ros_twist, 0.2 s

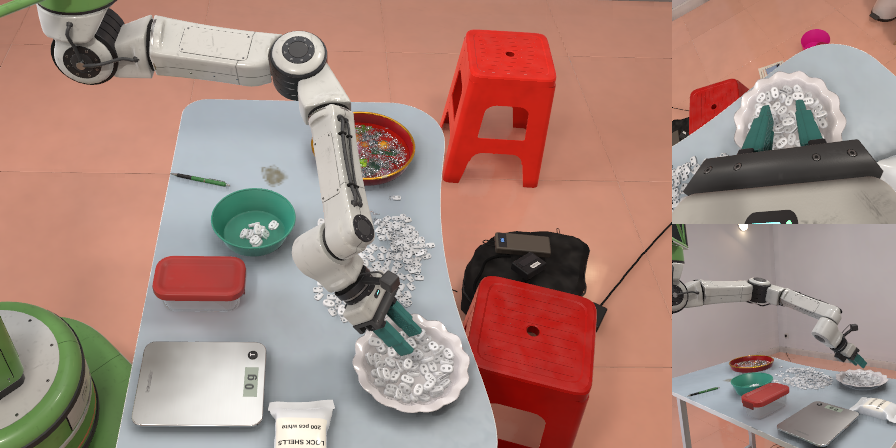R 440 -685 98, 27 -69 -67, -93 -36 0, 33. Camera -227 -1106 1182, 52 46 -72, 70 -72 4

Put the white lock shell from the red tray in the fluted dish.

twist: {linear: {x: -0.017, y: 0.051, z: 0.162}, angular: {x: -0.01, y: 0.00, z: 0.00}}
gripper: {position: 0.073}
